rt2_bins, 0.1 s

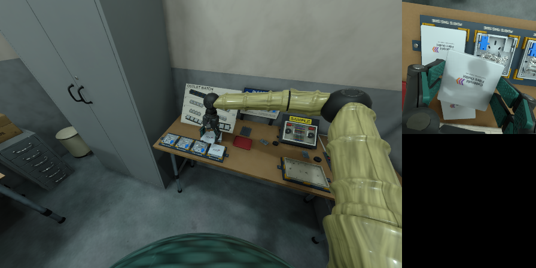R 755 -70 891, 0 0 -100, 51 86 0, 85. Base. Camera 135 -3 1435, 76 -2 -65, -2 -100 0

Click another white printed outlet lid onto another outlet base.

0 124 142 122 128 128 138 83 128 128 128
